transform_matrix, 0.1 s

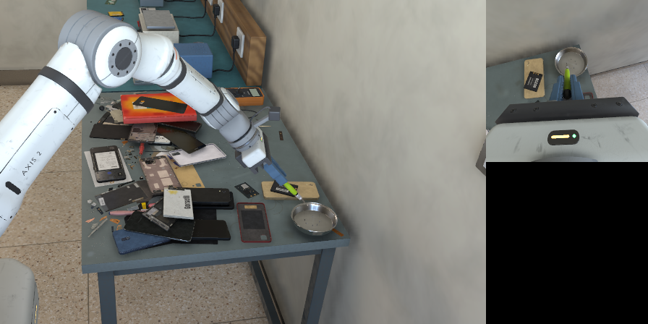R 686 377 130, 66 -13 -74, -18 -98 1, 13. Camera 306 -590 837, 24 80 -55, 97 -23 8
matrix: 0.731 -0.183 0.657 0.686 -0.126 -0.983 -0.133 0.377 0.670 0.014 -0.742 0.130; gripper: 0.013

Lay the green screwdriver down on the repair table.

matrix: 0.716 -0.174 0.676 0.675 -0.119 -0.985 -0.128 0.378 0.688 0.012 -0.725 0.132; gripper: 0.000
